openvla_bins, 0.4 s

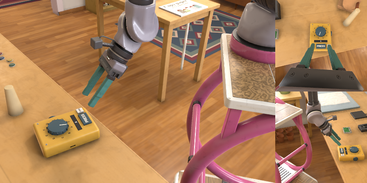R -137 15 790, -57 78 26, -42 -55 72, 46. Camera 608, 3 -80 -59

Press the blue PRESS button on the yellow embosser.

139 112 122 128 128 128 255
